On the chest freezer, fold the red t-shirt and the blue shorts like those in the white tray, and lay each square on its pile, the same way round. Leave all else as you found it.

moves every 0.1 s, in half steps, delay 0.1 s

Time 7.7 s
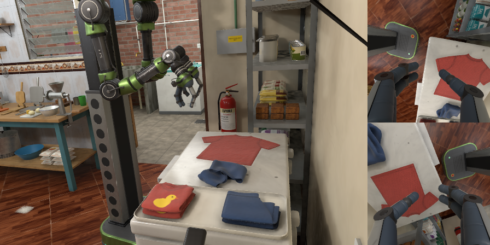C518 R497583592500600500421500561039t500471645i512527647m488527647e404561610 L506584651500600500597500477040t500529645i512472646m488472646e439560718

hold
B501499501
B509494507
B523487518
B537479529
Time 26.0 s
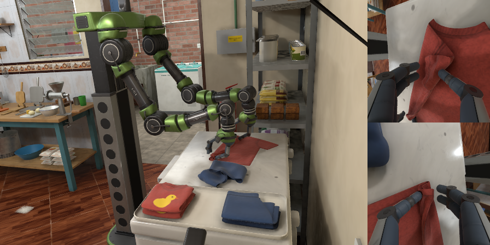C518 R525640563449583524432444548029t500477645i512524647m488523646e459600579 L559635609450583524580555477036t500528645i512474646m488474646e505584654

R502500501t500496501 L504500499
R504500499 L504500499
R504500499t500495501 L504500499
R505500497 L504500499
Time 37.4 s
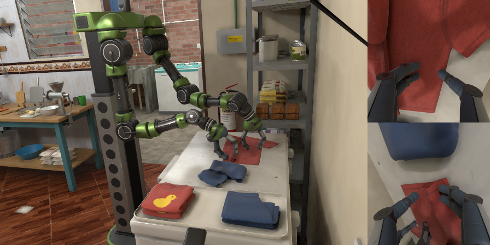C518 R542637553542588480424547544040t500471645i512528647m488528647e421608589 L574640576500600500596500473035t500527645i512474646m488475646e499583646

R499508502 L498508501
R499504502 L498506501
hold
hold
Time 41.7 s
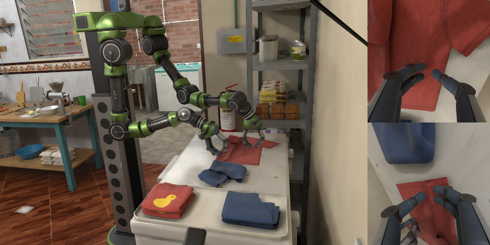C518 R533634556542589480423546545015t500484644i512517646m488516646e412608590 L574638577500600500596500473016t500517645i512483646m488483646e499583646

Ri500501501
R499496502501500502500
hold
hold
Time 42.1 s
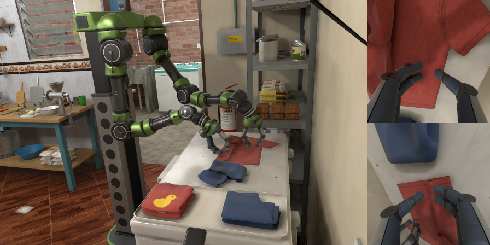C518 R534632555539590481422544545019t500481645i512518646m488517646e415608590 L574636577500600500596500473022t500520646i512481647m488481647e499583646

hold
hold
B501500500
B503500500
B506500500
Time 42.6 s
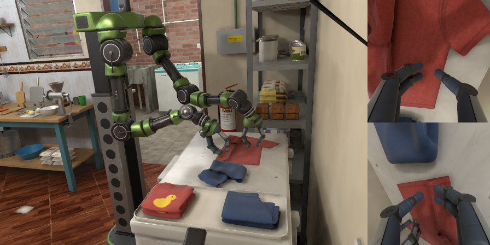C518 R534632555539590481422543545019t500481646i512518646m488517646e416608590 L574636577500600500596500473022t500520646i512481647m488481647e499583646

B508500500
B510500500
B509500500
B507500500
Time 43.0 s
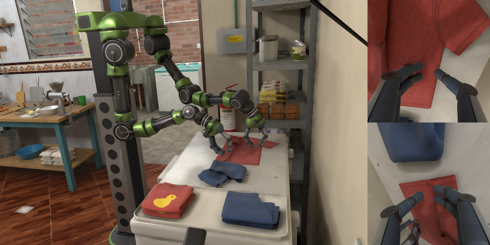C518 R538632554539590481422543545019t500481646i512518646m488517646e418608589 L578636576500600500596500473022t500520646i512481647m488481647e502583645

B504500500
hold
hold
hold
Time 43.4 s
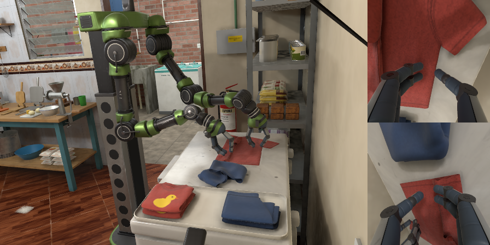C518 R539632554539590481422543545019t500481646i512518646m488517646e420608588 L579636575500600500596500473022t500520646i512481647m488481647e504583644

hold
hold
hold
hold
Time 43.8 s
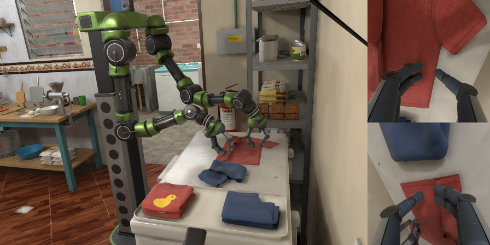C518 R539632554539590481422543545019t500481646i512518646m488517646e420608588 L579636575500600500596500473022t500520646i512481647m488481647e504583644

hold
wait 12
R502498501 L501498504
R504498499501500502500 L505498505
R511498497503500505500 L510498509
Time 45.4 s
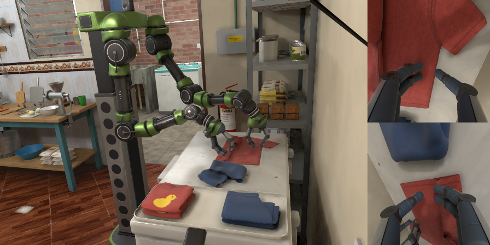C518 R539632554539590481422543545019t500481646i512518646m488517646e420608588 L579636575500600500596500473022t500520646i512481647m488481647e504583644

R520498495504500507500 L518498511500502500500
R529498494506500510500 L524498517
R536498489505500512500 L531498521501504502500
R541498487506502516500 L535500522
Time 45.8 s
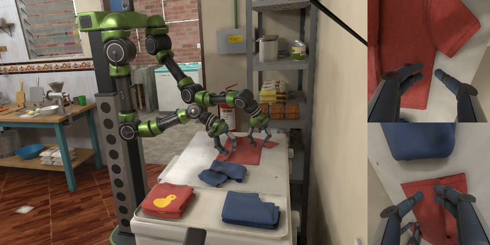C518 R542632553535592483420539546019t500481646i512518646m488517646e425608587 L582636577500600500596500472022t500520646i512481647m488481647e505582645

R544496485508502517500 L537498523501504502500
R546496486509502519500 L539498523501504502500
R546496486509500519500 L537498523499504502500
R546496486509500519500 L535498522499504502500
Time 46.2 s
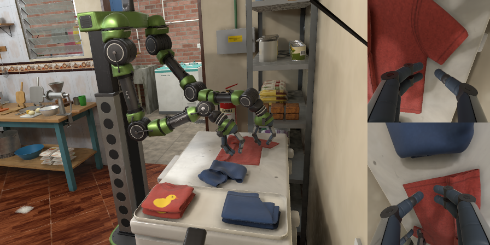C518 R549632550526596487417529549019t500481646i512518646m488518646e437608585 L588636580498600501595502470022t500520646i512481647m488481647e509580645

R543496487510500517500 L535498522499504502500
R543496487508502517500 L531498521501504502500
R541498488508502517500 L529498523501504502500
R541498488507502519500 L528496518501504502500
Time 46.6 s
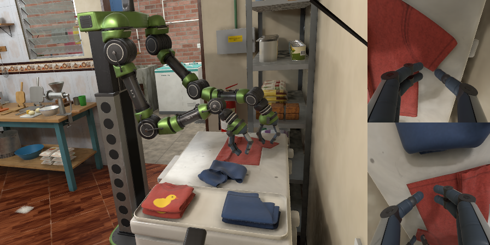C518 R557632548516598492415518550020t500481646i512518646m488518646e450605581 L594636584496600502595504468022t500520646i512481647m488481647e514577645

R539498488509500519500 L526498518499504502500
R539500488508500517500 L524498517501504502500
R541504488508500517500 L522498517501504502500
R541508488508500515500 L519498514501504502500
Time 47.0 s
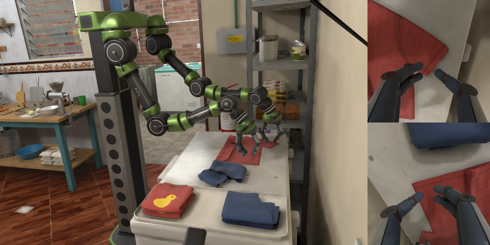C518 R563633546506600497414506551020t500481646i512518646m488518646e462601578 L599636586495600502594505466022t500520646i512481647m488481647e517574646

R540512490508500515500 L517498513499504502500
R536516491508500515500 L515498513500504500500
R531518494506500514500 L513502514
R520518495504500514500 L511508511500502500500
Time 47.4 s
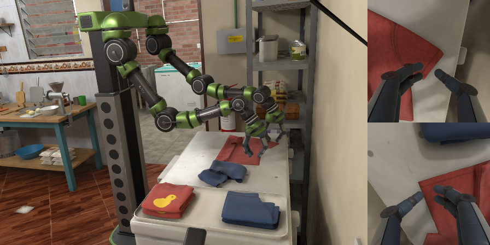C518 R569635544497600502414496551020t500481646i512518646m488518646e472595575 L602637588494600503593507464022t500520646i512481647m488481647e520571646

R511520497503500511500 L509514511
R504522499502500507500 L508518508
R500522500 L506520508
R499522502 L504520507
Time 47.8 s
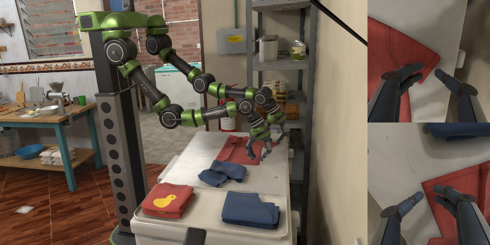C518 R572639543491599504414490551020t500481646i512518646m488518646e478592573 L604639589494600503593507463022t500520646i512481647m488481647e522569646

R498518501 L502518507
R498514501 L501512504
R498508501 L499506504
hold
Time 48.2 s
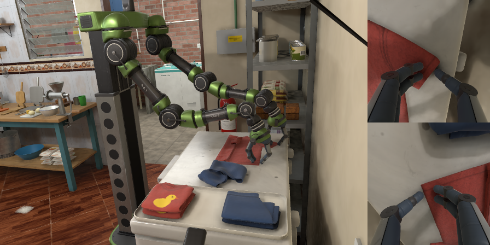C518 R571642543491599504415490551019t500481645i512518646m488518646e478592573 L605642590494600503593507463022t500520646i512481647m488481647e523567645

hold
R497502503t500504500i500496500m500496500 L495502505t500495500i500504500m500504500
R495502503t500505500i500495500 Li500505500m500505500
R493504504m500495500 L492504506t500495500i500505500m500505500
R493504504t500505500i500495500m500495500 L490504506t500495500i500506500m500505500
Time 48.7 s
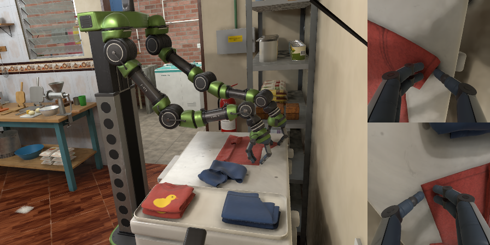C518 R572642543491600504414490551015t500484645i512515647m488515646e478592573 L605642590494600503593506463017t500517646i512483647m488484647e523567645

R492504506t500504500i500495500m500495500 L488504507t500495500i500506500m500505500
R492502506t500504500i500495500m500495500 L488504505t500495500i500506500m500505500
R492502506t500504500i500495500m500495500 L488504505t500495500i500506500m500505500
R493502504t500504500i500495500m500495500 L490504506t500495500i500506500m500505500
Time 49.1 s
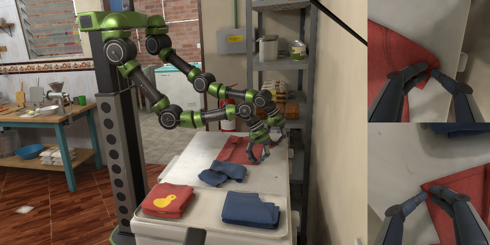C518 R571642544491600504414490551004t500489645i512510647m488510647e477592573 L604642590494600503593506463006t500512646i512489647m488489647e522569646

Rt500504500i500495500m500495500 Lt500495500i500506500m500505500
R495502503t500504500i500495500m500495500 Lt500495500i500506500m500505500
Rt500505500i500494500m500495500 Lt500494500i500506500m500505500
Rt500505500m500495500 Lt500494499m500506499
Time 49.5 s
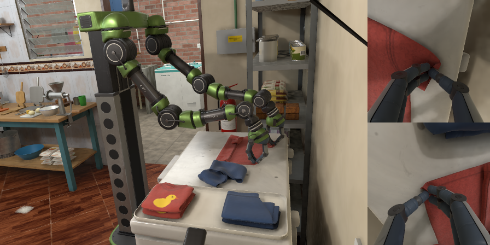C518 R570642544491599504415490551000t500492645i512506647m488505647e477593574 L603642590494600503593506463000t500508646i512494647m488494647e522570647

Rt500506499i500495499 Lt500493497i500506498m500506498
Rt500508497i500493497m500494498 Lt500482490i500515492m500515493
Rt500518490i500484492m500485492 Lt500473483i500522487m500522488
Rt500526483i500477487m500478487 Lt500471481i500524486m500523487
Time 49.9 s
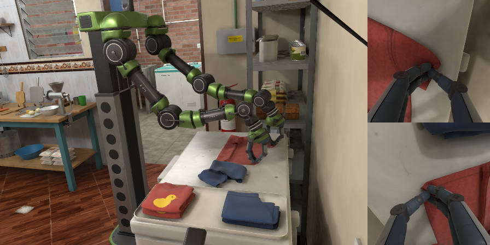C518 R570642544491599504414490551000t500494647i512505648m488504648e477593574 L603642591494600503593506463000t500506646i512496647m488496647e522570647

Rt500528482i500475486m500478487 Lt500473483
Rt500525484
Ri500478488 Li500522488
Ri500479488
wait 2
R499500502 L495500503
R498496501 L495496503
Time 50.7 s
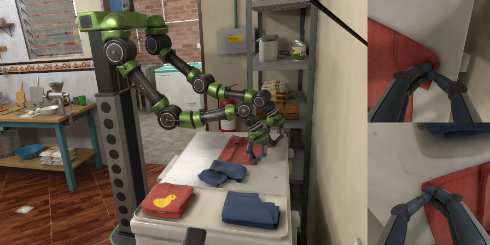C518 R570642544491599504415490551000t500498644i512501646m488500646e477593574 L603642591494600503593507463000t500504645i512497647m488497646e522570647

R498492501499500498500 L493492502
R496488501 L493486502499500498500
R495486503499500496500 L493480504
R493484502499500496500 L490476506497500495500
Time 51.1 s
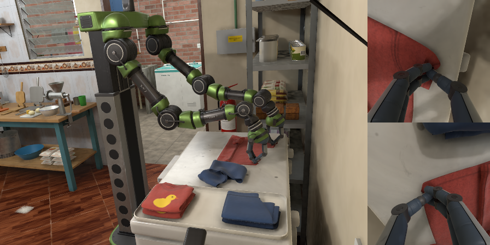C518 R570642544491600504414491551000t500500643i512500646m488500645e476593574 L603642591494600503593507463000t500503644i512497647m488497646e521572647

R493484502 L491474504
R495484503499500498500 L491478504499500496500
R497484503497500497500 L493478504499500496500
R497484503 L493480504
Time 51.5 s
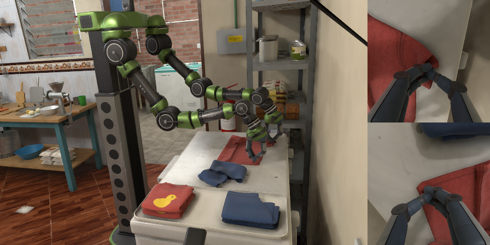C518 R569639544493600503414492551000t500500643i512499646m488500645e475594574 L602638591496600501593504463000t500503644i512497647m488497646e518575649

R495488503499500498500 L495482505499500498500
R495488503499500498500t500495503i500505501m500504502 L495484503
hold
R498496501t500496502m500504501
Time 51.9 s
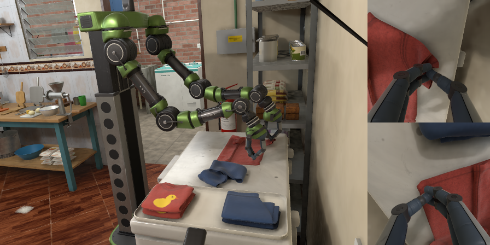C518 R569637545495600502414494551000t500499643i512500646m488500646e474595575 L601635591498600501593502463000t500503644i512497647m488497646e516578650

Ri500501500
hold
Rt500499500i500499499m500500499
Rt500498501i500500499m500501500
Rt500498500
hold
Rm500500499
Rt500499500i500499500m500499500
hold
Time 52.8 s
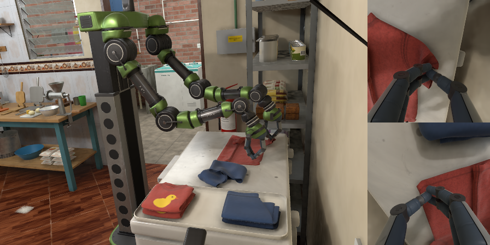C518 R569637545495600502414495551000t500497644i512503646m488503646e473595575 L601635591498600501593502463000t500503644i512497647m488497646e516578650

Ri500500499m500501500
R499498502t500493501i500506500m500506500
R500498500t500484502i500515501m500515501
R502498501502500501500t500479502i500518501m500518501
R504498499501500502500i500516501m500516501
R507498498i500509500
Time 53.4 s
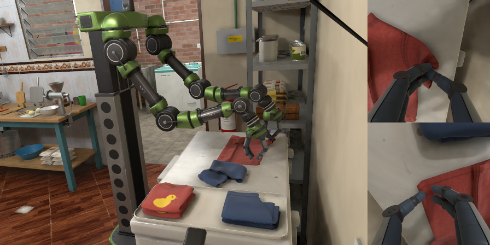C518 R569637544495600502414494551018t500481645i512517647m488516647e474595575 L601635591498600501593502463000t500503644i512497647m488497646e516578650

R507500498501500504500m500504500
R507500498503500505500
R504500499503500505500
R504500499503500505500
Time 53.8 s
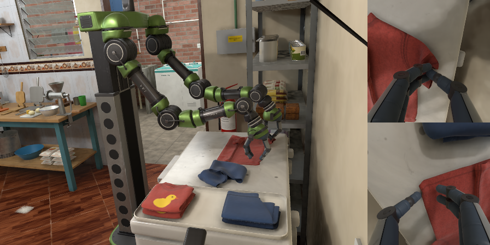C518 R570637544492600503414492551030t500476645i512523647m488523647e476593574 L601635591498600501593502463000t500503644i512497647m488497646e516578650

Rt500501500i500499500m500499500
R502500501501500504500
R500502500501500502500
R500504500501500502500
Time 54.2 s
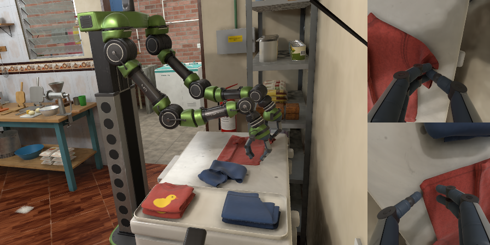C518 R571638544490599504415489551028t500477645i512522647m488522647e478592573 L601635591498600501593502463000t500503644i512497647m488497646e516578650

R498508499
R498512501
R498516501
R498518501
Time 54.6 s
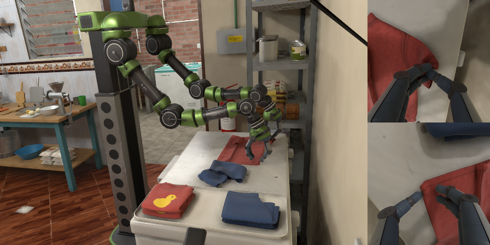C518 R571639544489599505415488551028t500477645i512522647m488522647e479591573 L601635591498600501593502463000t500503644i512497647m488497646e516578650

R499516502
R499512502
R499508502
hold
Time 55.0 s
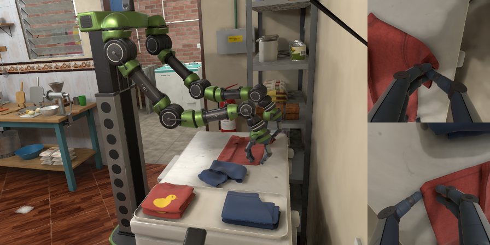C518 R571642543489599505415488551027t500477645i512522647m488522647e479591573 L601635591498600501593502463000t500503644i512497647m488497646e516578650

hold
Ri500499500m500499500
R495504505t500504501i500495500m500495500
R492502506
R488502507t500504500i500495500m500495500
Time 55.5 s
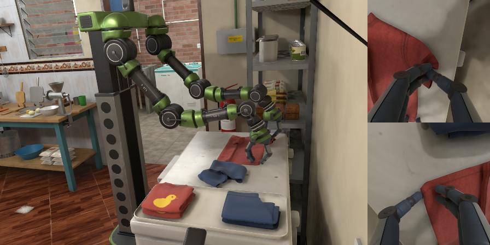C518 R571642543490599505415489551024t500479645i512520647m488520647e478591573 L601635591498600501593502463000t500503644i512497647m488497646e516578650

R488504507t500505500i500495500m500495500
R488502507t500505500i500495500m500495500
R488502507t500505500i500495500m500495500
R488502507t500505500i500495500m500495500
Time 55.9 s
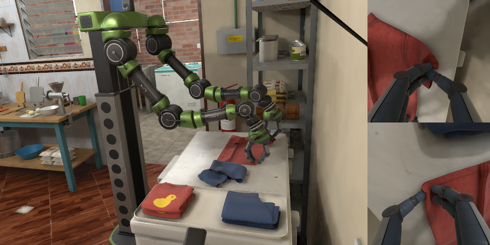C518 R570642544490599505415489551012t500484645i512514647m488514647e477592573 L601635591498600501593502463000t500503644i512497647m488497646e516578650

R488500507t500505500i500495500m500495500
R488500507t500505500i500495500m500495500
R490498507t500505500i500495500m500495500
R492498506t500505500i500495500m500494500
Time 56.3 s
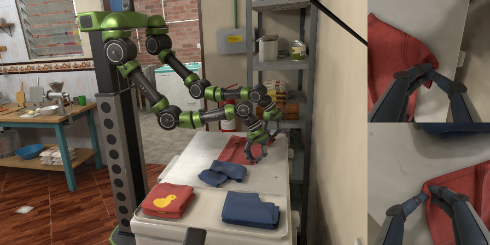C518 R568642545489599505415488551002t500490645i512509647m488509647e476593574 L601635591498600501593502463000t500503644i512497647m488497646e516578650

Rt500505500i500494500m500494500
Ri500494499m500493499
Rt500503499i500495499m500495499
R498502501t500514494i500489495m500488495
Rt500523487i500482491m500480490
Rt500530482i500476487m500475486
Rt500529482i500477487
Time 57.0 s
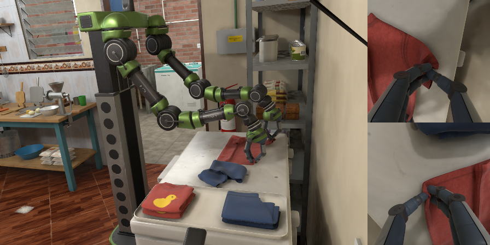C518 R568642546489599505415488551000t500492646i512505647m488506648e475594574 L601635591498600501593502463000t500503644i512497647m488497646e516578650

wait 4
L498496501
R498498501 L495494503499500498500
R498496501499500498500 L493490502
R498496501497500495500 L491488504499500498500
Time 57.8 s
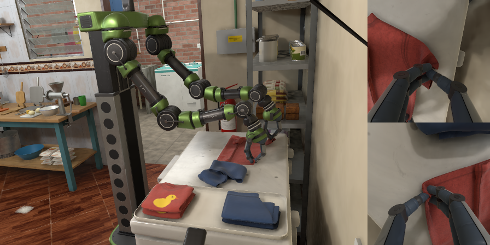C518 R568642546489599505415488551000t500492646i512505647m488506648e475594574 L601634591499600501593502463000t500503644i512497647m488497646e516578650

R495494503496500493500 L488482505497500495500
R495490503494500490500 L486478506
R495488503495500488500 L481474509496500493500
R493488504494500486500 L476472510496500493500
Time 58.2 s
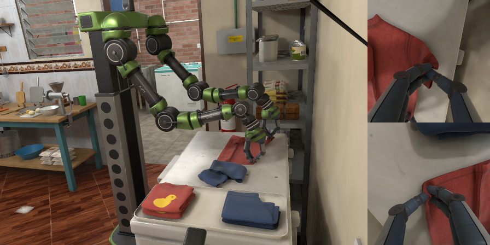C518 R567641546493600503414493551000t500492646i512505647m488506648e473595575 L599632592501600499593499463000t500503644i512497647m488497646e514581651

R493488504494500486500 L472472511496500491500
R493488504492500485500 L470472512496500491500
R491488504492500485500 L467476514496500491500
R490488506492500485500 L467478514494500490500
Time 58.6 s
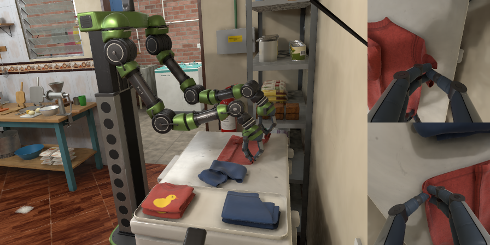C518 R567639546501600499414501551000t500492646i512505647m488506648e469598576 L595628593506600497593493463000t500503644i512497647m488497646e509586654

R488490505494500484500 L463480515494500490500
R488490507494500486500 L461482514495500488500
R488490505494500486500 L459484513495500488500
R486490506494500486500 L459486513493500488500
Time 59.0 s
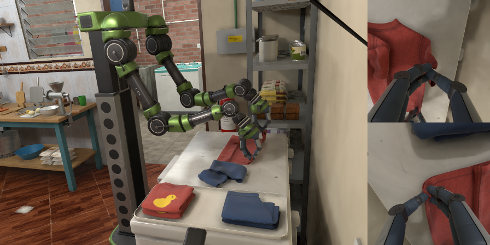C518 R565638547509599496414510551000t500492646i512505647m488506648e463601578 L590624595512599494592487463000t500503644i512498647m488497646e503592658

R486490506494500486500 L458486515493500488500
R486494506494500486500 L458488517493500488500
R486494506494500486500 L456492517495500488500
R486498506494500486500 L456494515495500488500
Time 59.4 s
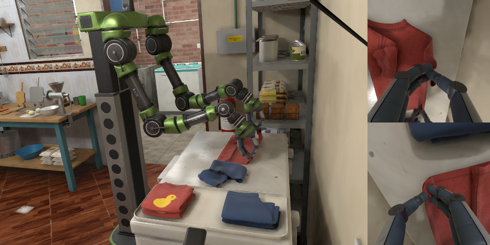C518 R564637547517598492416519550000t500492646i512505647m488506648e457603580 L584622598519598490591479464000t500503644i512498647m488497646e495597663

R486498506492500485500 L456498515496500486500
R486500506492500485500 L458500515494500486500
R486500506492500485500 L458504515494500486500
R486502506494500486500 L458508517493500488500
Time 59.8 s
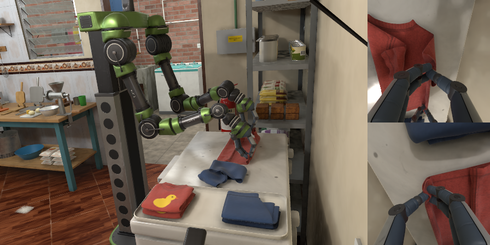C518 R562637548525596488417528549000t500492646i512505647m488506648e451605582 L577622600526596487589471465000t500503644i512498647m488497647e487601668

R486502506494500486500 L456510515493500488500
R486502506494500486500 L458514517493500488500
R484502506494500486500 L458514515494500486500
R486502506494500486500 L460516516494500486500
